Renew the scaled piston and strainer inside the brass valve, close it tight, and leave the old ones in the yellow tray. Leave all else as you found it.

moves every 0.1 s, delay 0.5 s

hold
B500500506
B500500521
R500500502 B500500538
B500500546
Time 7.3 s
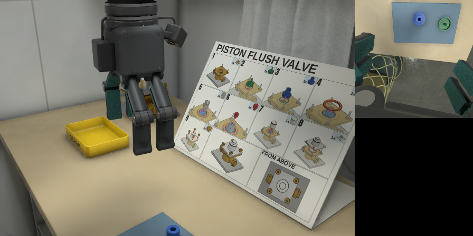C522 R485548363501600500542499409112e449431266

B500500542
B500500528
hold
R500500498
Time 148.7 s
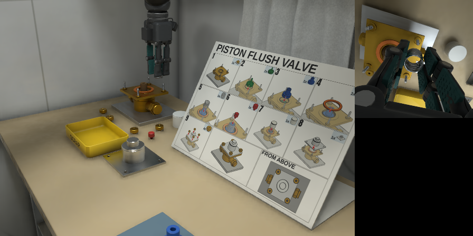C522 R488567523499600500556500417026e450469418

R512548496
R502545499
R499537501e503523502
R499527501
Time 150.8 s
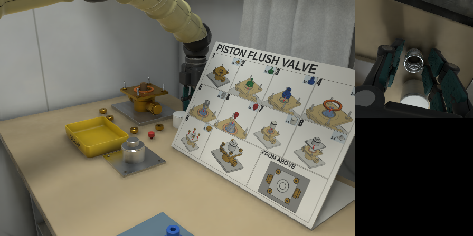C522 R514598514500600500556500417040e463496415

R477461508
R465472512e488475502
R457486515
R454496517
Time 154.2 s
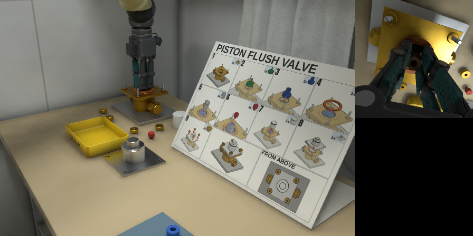C522 R473580529500600500556500417018e446473423

R485482460
R483492452
R482498449
R481499449
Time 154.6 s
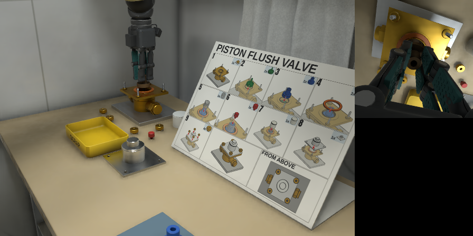C522 R473571529500600500556500417018e445468421

R481499448e501469468
R481500448e501472468
R481501448
R482503450
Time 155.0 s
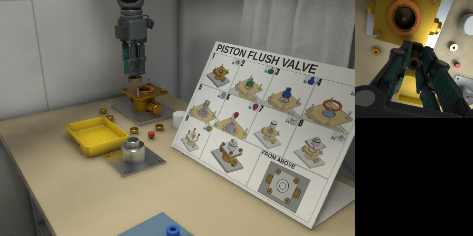C522 R467564513501600501556500417018e446450409

R483513454
R486526461
R491533475e504505504
R495532489
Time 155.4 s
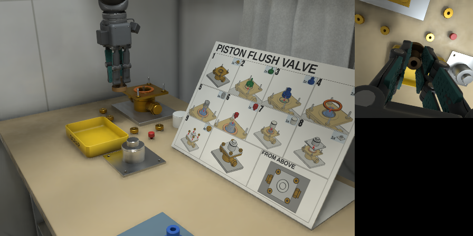C522 R458564490501600501556500417018e445435395

R499520496
hold
hold
hold
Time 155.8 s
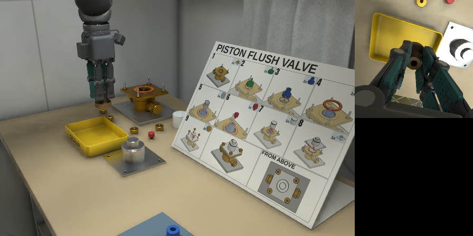C522 R451571470501600500556500417018e443427387

hold
R499511500
R498521499
R498526499
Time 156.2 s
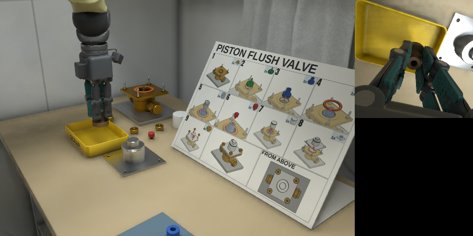C522 R450580467500600500556500417018e445430390

R499525500
R500521500
R500517500
R500510499
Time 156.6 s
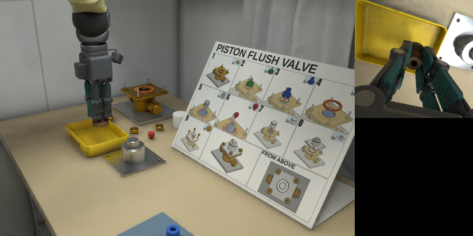C522 R449581467500600500556500417018e445431392

hold
hold
hold
R499500500500499500514
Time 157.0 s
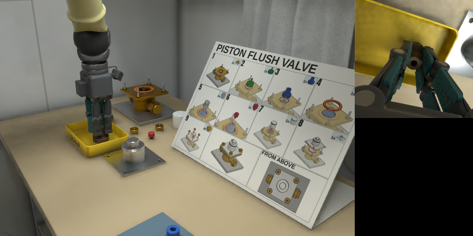C522 R449592467500600500556500417018e445437398

hold
hold
hold
hold
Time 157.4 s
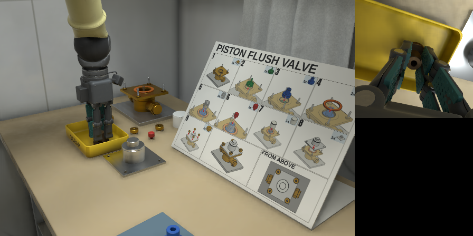C522 R449595467500600500556500417018e445438400

hold
R500489500e503495492
R501477501500500500503
R502466503
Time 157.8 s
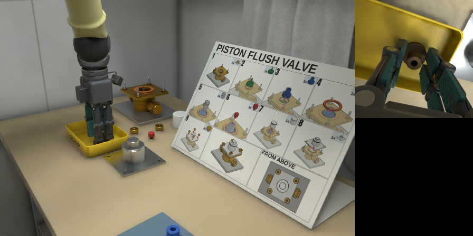C522 R449595467500600500557500418032e445438400

R502462507500500500504
R507463519
R513470531e505503496
R517482541e508515508
R519494546500501500503e507523520
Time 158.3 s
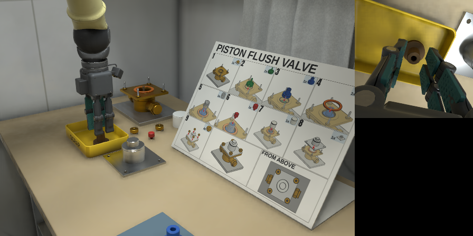C522 R449588467500600500557500418035e445436396

R519500549500501500500
R518501549
R519501548
R519501548501500500503
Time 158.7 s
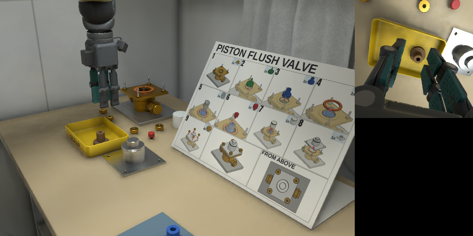C522 R453573477501600500557500418037e445431391

R519501548e502536527
R519501548e500538528
R519502546e496539529
R517502542e494538527
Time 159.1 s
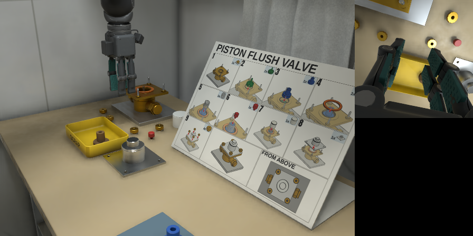C522 R462572498500600499556500417040e448442401

R512502531e495530521
R508501520501500499503e496519513
R504500509
hold
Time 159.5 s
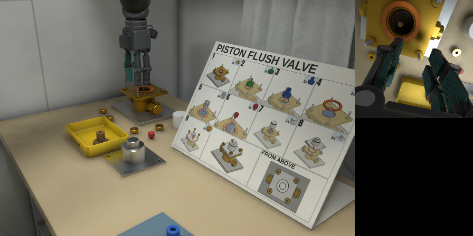C522 R471572519499600499556500417043e448458413

hold
R500500500
hold
hold
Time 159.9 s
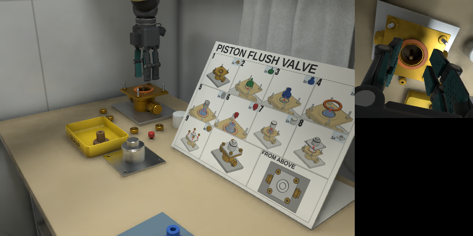C522 R476572531499600500556500417046e446472422

R500506500500500500474
R499512500
R499518500
R500520500
R500513500
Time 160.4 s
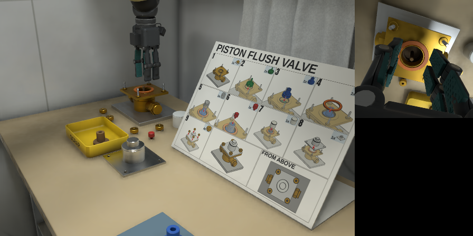C522 R476572531500600500556500417046e446472423

hold
hold
R500499499500500500480
hold
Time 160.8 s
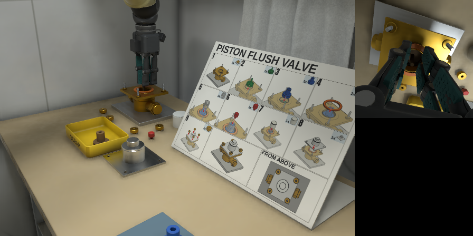C522 R476578531500600500556500417020e446475424

R500500500
hold
hold
hold
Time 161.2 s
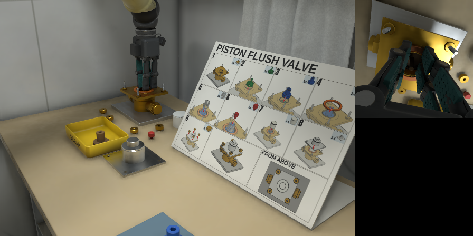C522 R476580531500600500556500417020e446477424

R500491500
R500482500
R500477500
R499476498
R494473491e500477489
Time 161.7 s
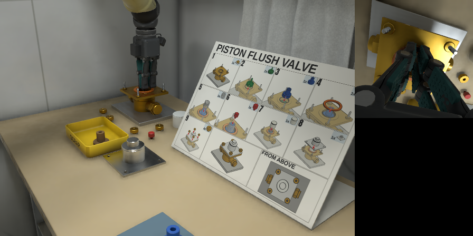C522 R476580531500600500556500417006e447477424

R488470482e501466482
R480477470e500458476
R474487461e500457472
R472496457e499460472
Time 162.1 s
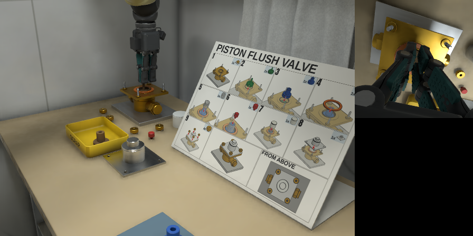C522 R476573531500600500556500417006e446471423

R472498457e497464474
R471500456e496467475
R471500456e494469476
R472502456e493472477
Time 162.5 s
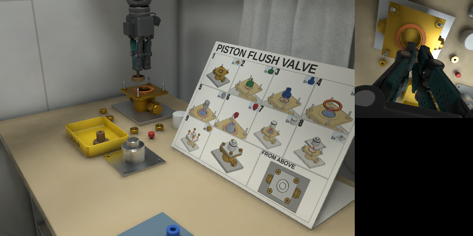C522 R471563523500600501556500417006e445458416

R473506458e493477481
R476519463e495487491
R481531471499500500500e497498501
R488535483
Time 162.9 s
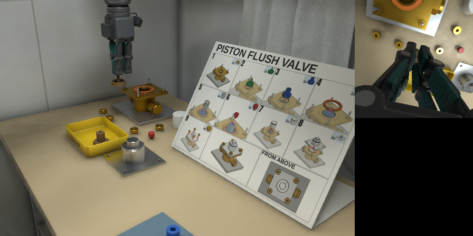C522 R458562505500600501556500417006e444441403

R496529493
R499516498
R499505500
hold
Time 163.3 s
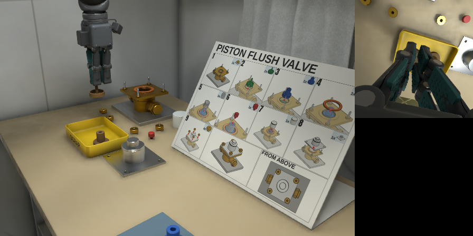C522 R446566487500600501556500417006e440430396

hold
R499510500
R499520500
R499523500
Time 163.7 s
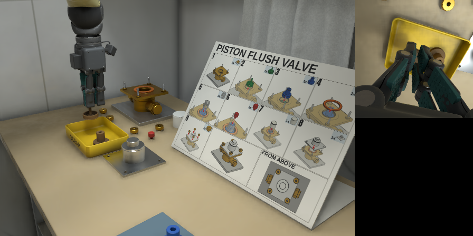C522 R443578482500600500556500417006e440434399

R499522500
R499520499e504513509
R500517500
R501510500
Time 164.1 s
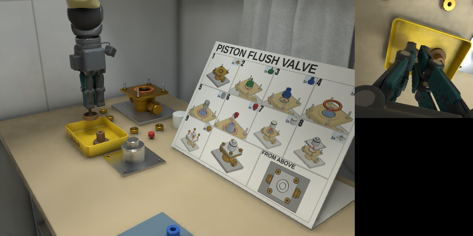C522 R443580482500600500556500417006e440435401

hold
hold
hold
R500500500500500500514
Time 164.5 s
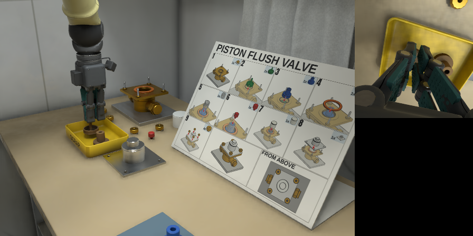C522 R442591482500600500556500417006e441441406

hold
hold
hold
hold
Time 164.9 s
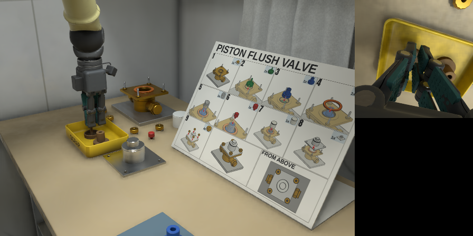C522 R443592482500600500556500417006e441442407

hold
R500492500
R501484498500500500504
R505475490
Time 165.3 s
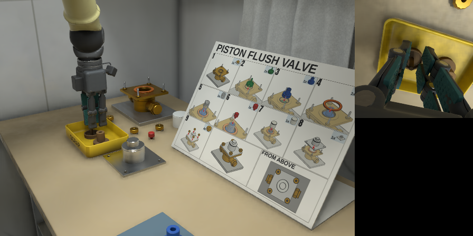C522 R443592482500600500556500417021e441442407

R511472479500500500505
R518479467
R523490457500500500503e516485464
R526497454
R527499453
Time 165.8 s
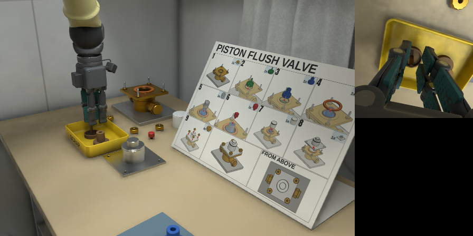C522 R443589482500600500556500417023e441439405

R526499453
R525499453499500500505e516493465
R526500453e516494464
R526500453499500500503e514495464
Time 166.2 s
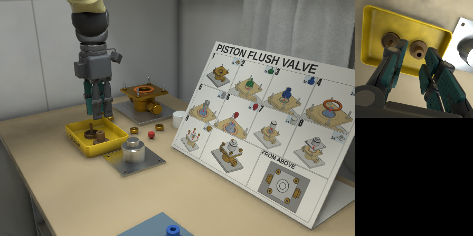C522 R450580468501600501556500417031e444431391

R525500453
R525499453499500500503
R526499453
R526500453e511498460
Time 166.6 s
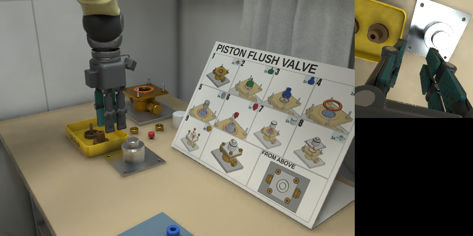C522 R461580447500600501556500417036e451427375

R526500453e510500459
R526500453500500499505e508500459
R525500453e507501459
R526499453499500500503e506502459
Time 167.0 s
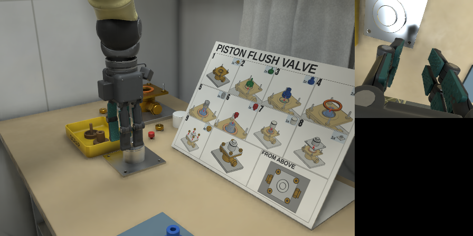C522 R473580426500600500556500417042e457424358

R526499454e505503459
R526500454e503504458
R526500453499501499503e501505458
R526499453499500499505
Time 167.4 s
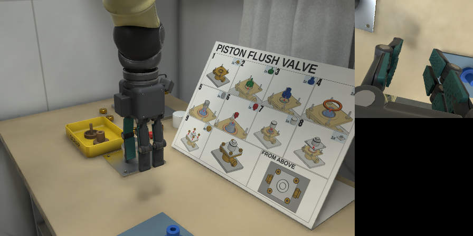C522 R484580404500600501556501417047e461424339

R526499454
R525499455e499508460
R521499462
R516500471499501500503
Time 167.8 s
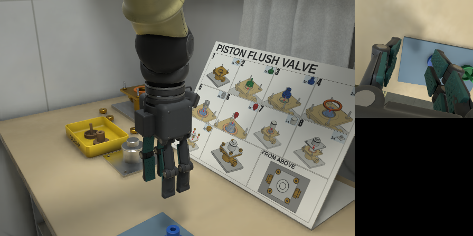C522 R495580383500600501556501417050e464426319

R511499482
R506499490
R503499496500500499500
R501499499
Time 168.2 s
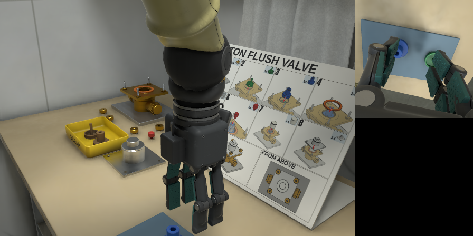C522 R506580362500600500556500417055e463430299

hold
hold
hold
hold
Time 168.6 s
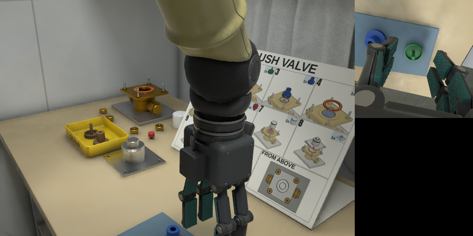C522 R511580352499600500556500417058e463432291

hold
R500499501
hold
hold
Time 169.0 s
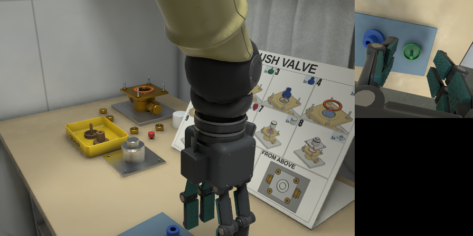C522 R512580352500600500556500417058e462431291

hold
R498511499500500500462
R496523498e511510508
R497526499e513512509
R499522500e511510510
R500512500e507506507
R499503500e502502502
hold
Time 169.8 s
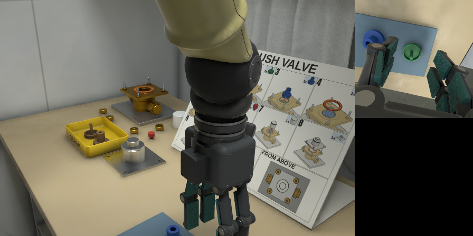C522 R512582352500600500556500417056e463432292

hold
R500499501500500500480
hold
R500500500
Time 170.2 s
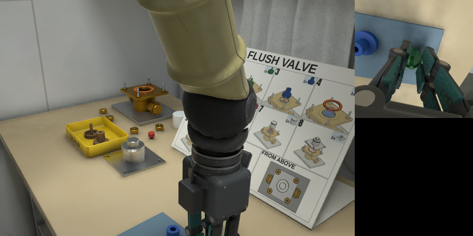C522 R511591352500600500556500417020e468436296

hold
hold
hold
R500494500
